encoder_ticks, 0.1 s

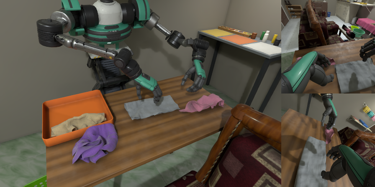R joints 101 28 -102 76 108 -46 -19, 596 -16 92, -7 1 -100, 49 87 -3, 52, tips 15 13 124, 21 80 125, 4 81 125, -13 81 121, -28 83 109. L joints 49 43 -29 89 69 -66 34, 611 193 101, -12 -58 -81, -99 0 15, 32, tips 15 -23 124, 21 -70 126, 4 -70 125, -13 -70 122, -28 -73 109. Torso joints 200. Base. Camera 1140 -333 541, -73 38 -56, 46 89 1
3194,2369,892,2914,3275,1528,1828,52,15,13,124,21,80,125,4,81,125,-13,81,121,-28,83,109,2601,2532,1720,3055,2832,1297,2434,32,15,-23,124,21,-70,126,4,-70,125,-13,-70,122,-28,-73,109,200,0,0,2048

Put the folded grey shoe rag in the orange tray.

3161,2347,928,2891,3299,1502,1703,54,15,13,124,21,80,125,4,81,125,-13,82,121,-28,84,109,2601,2532,1720,3055,2832,1297,2434,32,15,-23,124,21,-70,126,4,-70,125,-13,-70,122,-27,-73,109,199,0,0,2048
